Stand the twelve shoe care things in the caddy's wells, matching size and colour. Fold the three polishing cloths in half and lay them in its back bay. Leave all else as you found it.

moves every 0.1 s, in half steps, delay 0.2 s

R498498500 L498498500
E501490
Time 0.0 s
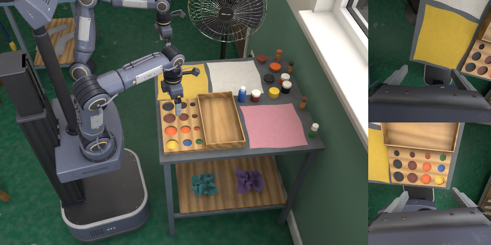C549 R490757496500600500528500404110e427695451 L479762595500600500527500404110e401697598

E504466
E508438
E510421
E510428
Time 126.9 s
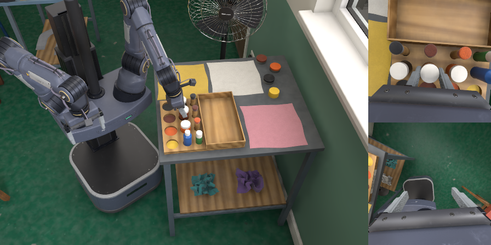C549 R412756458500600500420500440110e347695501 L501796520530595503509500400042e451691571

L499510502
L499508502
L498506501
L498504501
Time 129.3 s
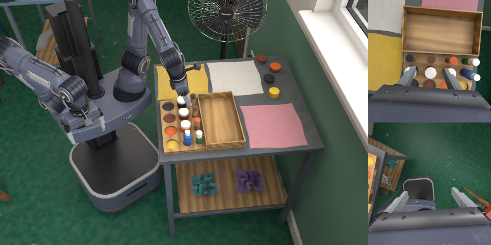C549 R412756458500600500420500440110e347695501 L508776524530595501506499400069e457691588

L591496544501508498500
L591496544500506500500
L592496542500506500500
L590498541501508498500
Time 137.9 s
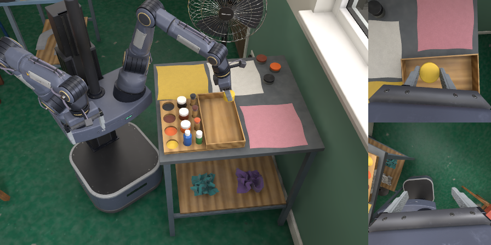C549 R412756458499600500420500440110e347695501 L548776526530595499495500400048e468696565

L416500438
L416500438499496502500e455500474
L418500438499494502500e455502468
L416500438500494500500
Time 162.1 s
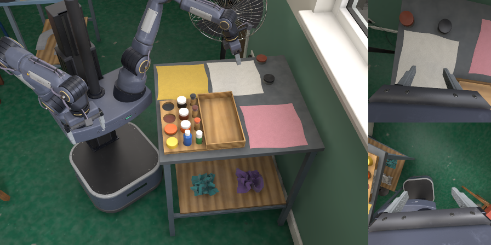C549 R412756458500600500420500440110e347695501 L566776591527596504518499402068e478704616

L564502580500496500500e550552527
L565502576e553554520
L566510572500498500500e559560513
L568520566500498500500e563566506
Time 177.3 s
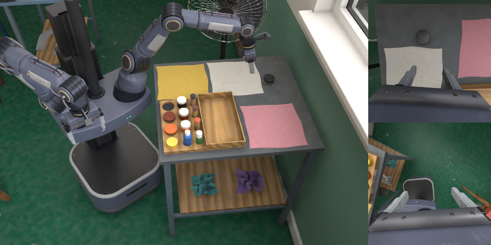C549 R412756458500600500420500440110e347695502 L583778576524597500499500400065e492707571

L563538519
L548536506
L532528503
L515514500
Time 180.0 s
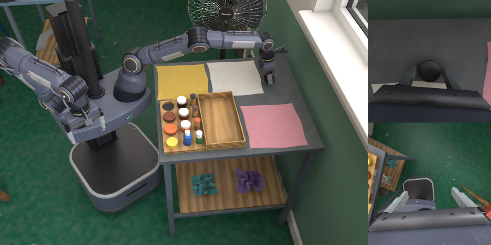C549 R412756458499600500420500440110e347695502 L607804583524597500498500400065e516734572

hold
L498498501500500500495
hold
hold
L498496499501500498495
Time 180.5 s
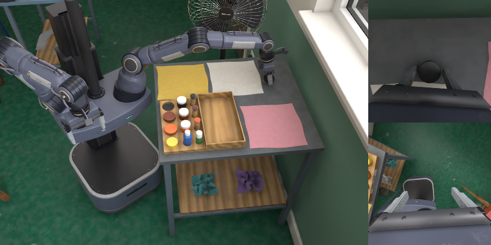C549 R412756458499600500420500440110e347695502 L607804583524597500498500400065e516735572

hold
L498496501500500500495
L498498501
L498498499500500500495
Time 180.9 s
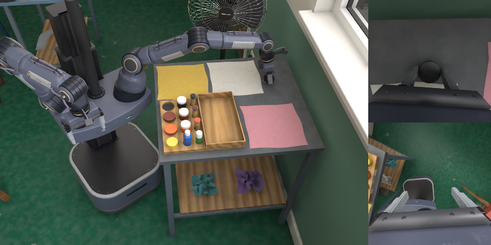C549 R412756458499600500420500440110e347695502 L607804583525597500498501400055e516734571

hold
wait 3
L492480500
L487458500
L479432500
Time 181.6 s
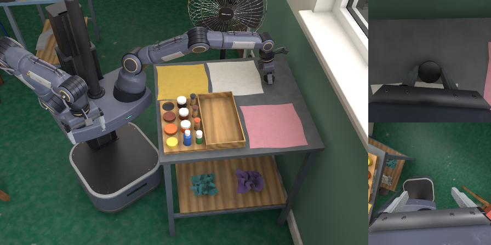C549 R412756458499600500420500440110e347695502 L607804583524597500498501400054e516735572

L469420499
L447424488498504499500
L427438478500508500500
L413460470500510500500
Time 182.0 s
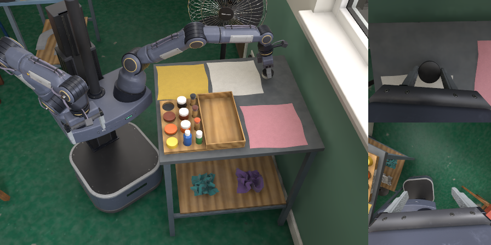C549 R412756458499600500420500440110e347695502 L603792583525597500498501400054e512727572

L406480464499512502500
L403488463499512502500e418432501
L403486463500512500500
L403486463500512500500
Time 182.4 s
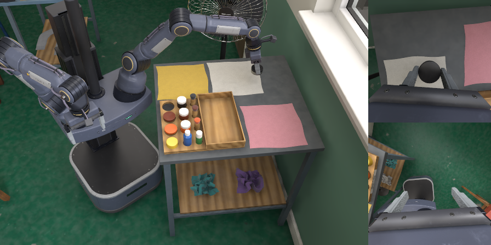C549 R412756458499600500420500440110e347695501 L586783577525597498491500400054e495710571

L406488464501512502500
L405490461501512502500
L403490461500512500500
L405490463500512500500
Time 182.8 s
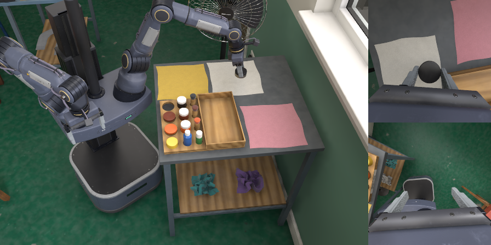C549 R412756458499600500420500440110e347695501 L563781568524597496481501402054e474696580

L403492463499512502500
L403496461499514502500
L403498461499514502500
L406498464500512500500
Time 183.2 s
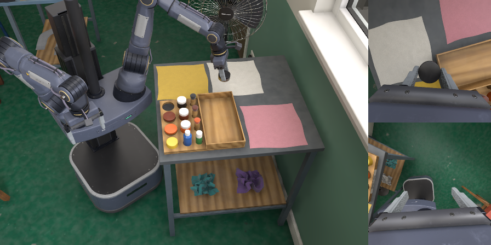C549 R412756458499600500420500440110e347695501 L545779562524597494473501404054e466694598

L406498464500512500500
L405498461500512500500
L405498461500512500500e506518529
L404500463500512500500e509514519
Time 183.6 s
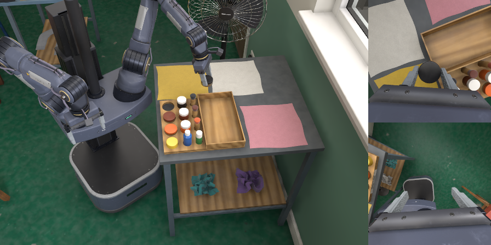C549 R412756458499600500420500440110e347695501 L525779554523597491464500407054e468701621

L404500463499512502500e510508507
L405500461499512502500e509502497
L405502461499514502500
L408510464499514502500
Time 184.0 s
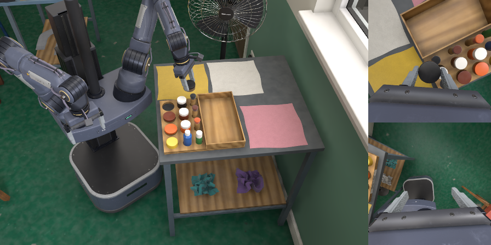C549 R412756458499600500420500440110e347695501 L505780546523597489456501410054e470704625

L414522466499512502500
L444546477
L476562491
L494558498
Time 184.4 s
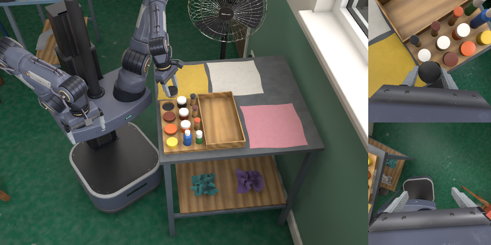C549 R412756458500600500420500440110e347695501 L484783538522597487447501415054e470701618

L498542499
L500522500
hold
L499498502
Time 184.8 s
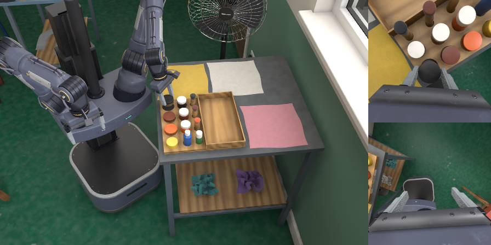C549 R412756458500600500420500440110e347695501 L482794537521597487447500415054e468698613

hold
hold
hold
hold
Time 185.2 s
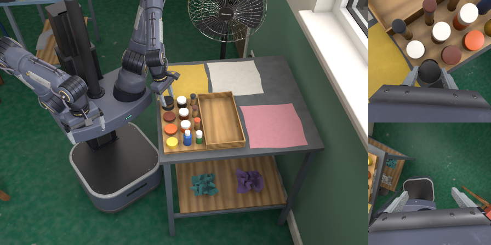C549 R412756458500600500420500440110e347695501 L482795537521597487447500415054e468698612

L499500502
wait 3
L500502500
L500504500
L500506500
L500508500501502498500
L500510500
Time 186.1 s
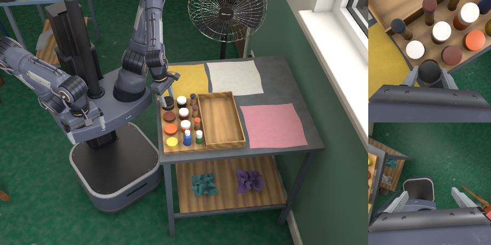C549 R412756458500600500420500440110e347695501 L482796537521597487447500415054e468698611

L499508502
L499506502
L499504502
hold
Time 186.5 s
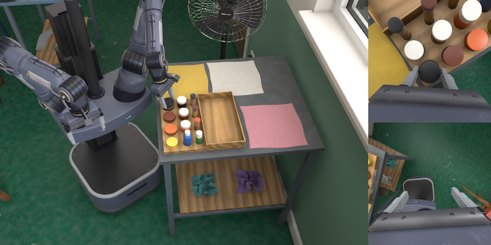C549 R412756458500600500420500440110e347695501 L483798537522597487446501416054e467697609

hold
hold
L498500499502498501500
L498504499
L498506499
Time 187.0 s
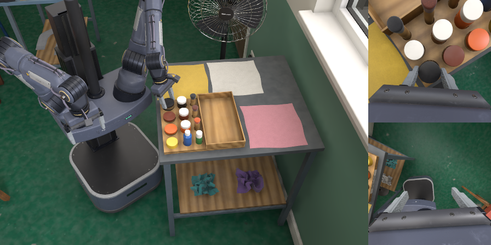C549 R412756458500600500420500440110e347695501 L483799537522597487446501416054e467697608

L498508501
L498508501
L499506502
L499504502
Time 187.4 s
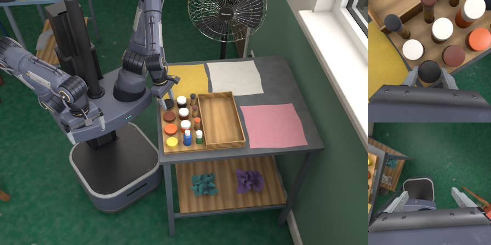C549 R412756458500600500420500440110e347695501 L482800537521597488447502415054e467695605

L499504502
hold
hold
hold
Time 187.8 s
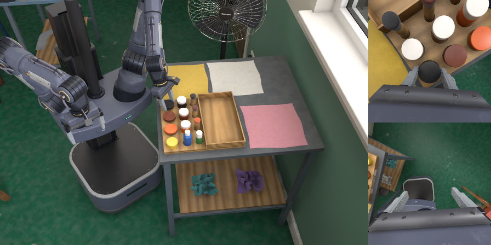C549 R412756458500600500420500440110e347695501 L482801537521597488447501415054e466695604

L498498499499500502512
hold
hold
L499500502
hold
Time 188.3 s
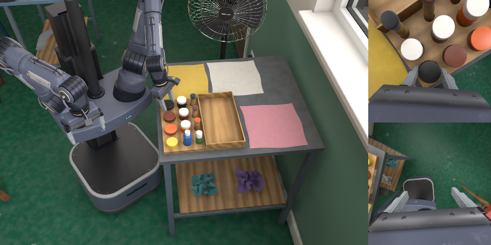C549 R412756458500600500420500440110e347695501 L482802536520597488447501415059e466695604

hold
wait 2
L499484502
L499468502
L498450501
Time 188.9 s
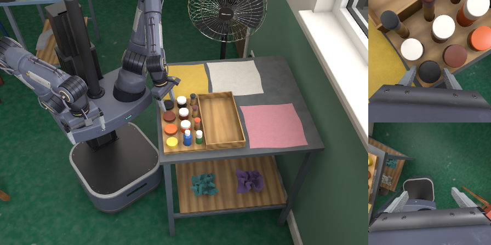C549 R412756458500600500420500440110e347695501 L482801537520597488447501415066e467696605

L498440501
L498436501
L498444501e515518534
L499456502
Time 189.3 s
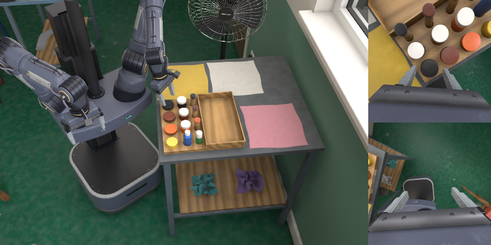C549 R412756458500600500420500440110e347695501 L482790537521597488447501415066e468698613

L499468502
L499482502
L498494499
hold
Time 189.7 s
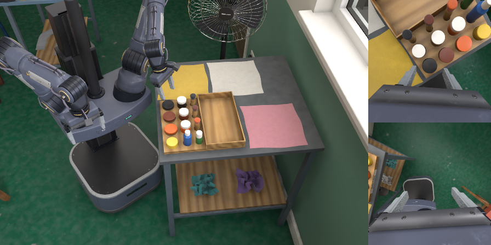C549 R412756458500600500420500440110e347695501 L482782537521597488447501415066e471702618

hold
hold
B501499505
B502498513
B503497523
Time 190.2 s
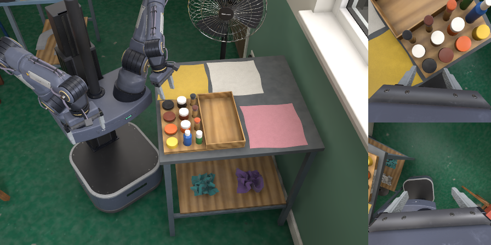C549 R412756458500600500420500440110e347695501 L482781537521597488447501415066e471701619

B505496533
B506495541
B507494550
B508493556
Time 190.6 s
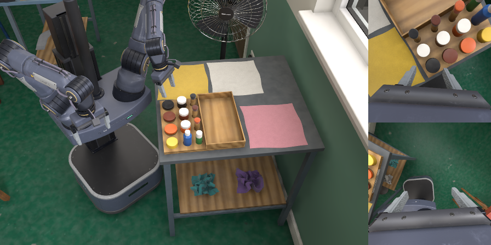C549 R420756458500600500425500434110e353695494 L484781542521597490454501411066e465701623

B510492565
B511492570
B511491574
B511491578
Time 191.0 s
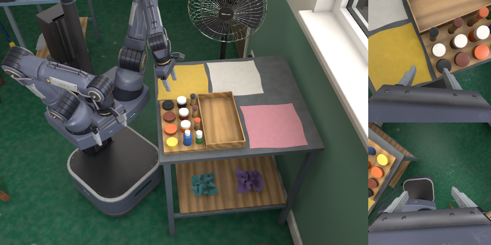C549 R439756459500600500438500422110e368695483 L487782553523597494470501405066e454701630

B512491580
B513490582
B513490582
B512490581
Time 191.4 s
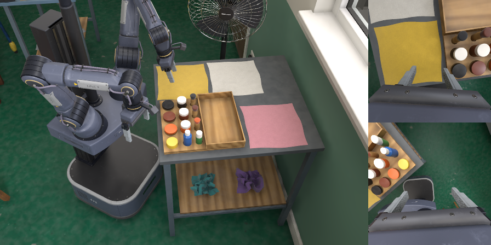C549 R460756465499600500455500411110e383695475 L488781567524597499490501400066e442701635

B511491577
B511491576
B510492570
B510492566
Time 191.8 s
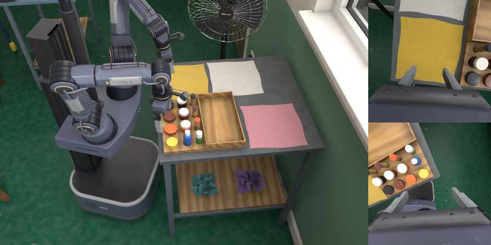C549 R486756479499600500481500402110e411695468 L485782585523597505517501402066e420701638

B509493559
B508494551
B506495542
B505495534
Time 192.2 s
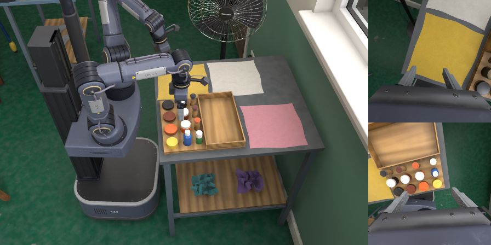C549 R500756492499600500498500400110e426695467 L481782596522597509534501406066e409701637

B503496526
B502498516
hold
hold
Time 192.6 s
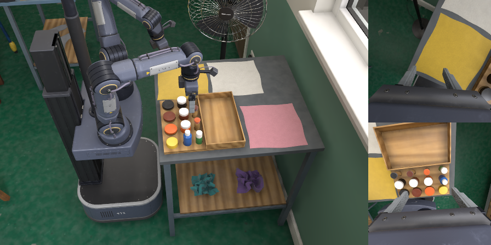C549 R507756501499600500509500400110e436695468 L477782602521597511544501410066e402701635

hold
hold
hold
E494501
E473502
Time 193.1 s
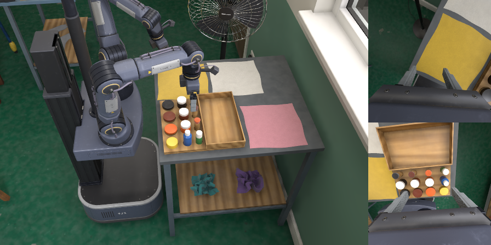C549 R508756502500600500510500400110e437695469 L477782603521597511545501411066e401701635

E443505
E408508
E379510
E359512
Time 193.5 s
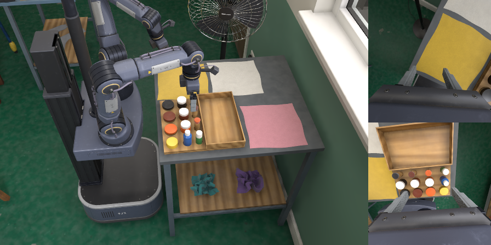C549 R508756502500600500510500400110e437695468 L477782603521597511545501411066e401701635

E352512
E355512
E369511
E395509
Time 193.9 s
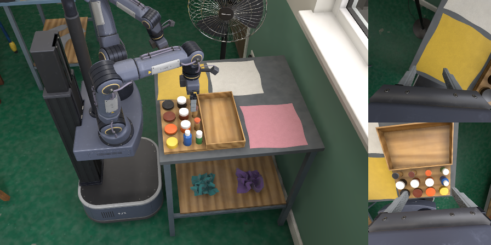C549 R508756502500600500510500400110e437695468 L477782603521597511545501411066e401701635

E430506
hold
hold
hold
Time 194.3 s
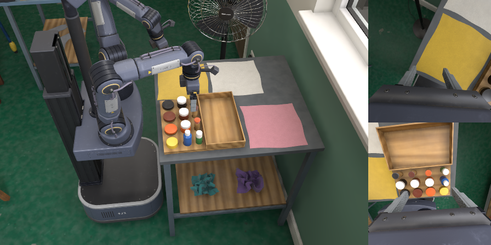C549 R508756502500600500510500400110e437695468 L477782603521597511545501411066e401701635

hold
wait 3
R498496500 L498496500
R498488500e500488500 L498488500e500488500
R498476500e500476500 L498476500e500474500
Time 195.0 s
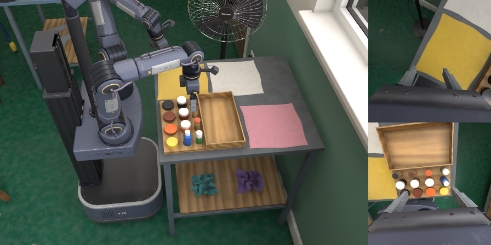C549 R508756502499600500510500400110e437695469 L477782603521597511545501411066e401701635

R498464500e500464500 L498464500e500462500
R498454500e500458500 L498454500e500458500
R498446500e500456500 L498446500e498458502
R498446500e500458500 L498448500e498458502
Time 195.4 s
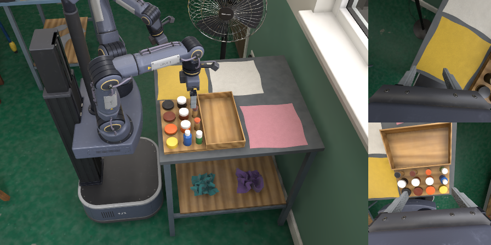C549 R508750502499600500510500400110e437690468 L477775603521597511545501411066e401697635

R498452500e500458500 L498454500e500458500
R498460500e500458500 L498458500e502458500
R498458500e500458500 L500458500e502458500
R498458500e500460500 L498458500e500460500
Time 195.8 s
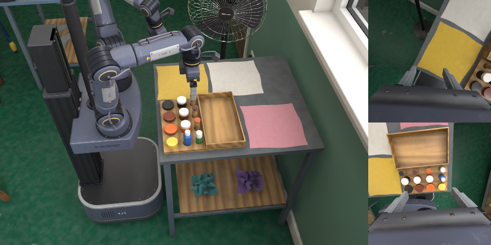C549 R508739502500600500510500400110e437681468 L477765603521597511545501411066e400688636

R498460500e500460500 L498460500e500460500
R498458500e500458500 L498456500e500458500
R498458500e500458500 L498458500e500458500
R498458500e500458500 L498458500e500458498
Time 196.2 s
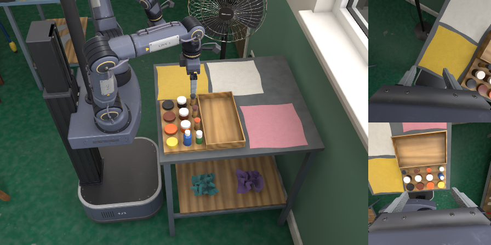C549 R508731502500600500510500400110e437672468 L477756603521597511545501411066e401679636

R498460500e500460500 L498460500e500458498
R498458500e500458500 L498458498e500458500
R498460498e500458500 L498460498e502458500
R498460498e500458500 L498460500e502456500
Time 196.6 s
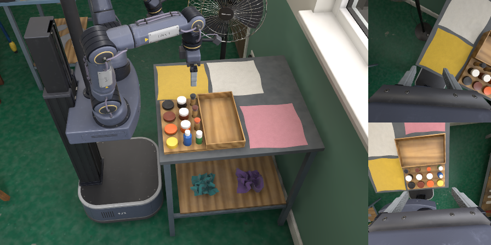C549 R508722502500600500510500400110e437663469 L477747603521597511545501411066e400670636

R498468500e500458500 L498468500e502456496
R498480500e500472500 L498482500e502470496
R498492500 L498492500
hold
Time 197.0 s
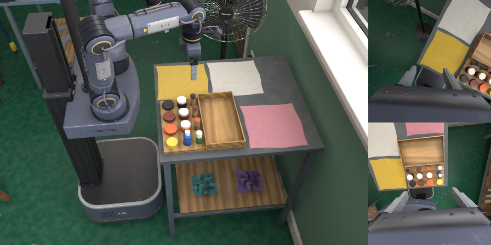C549 R508714502500600500510500400110e437654469 L477739603521597511545501411066e401661635

hold
hold
hold
R495506505500494500460 L500504500500506500495
R494516513500488500460 L504510502500514500500
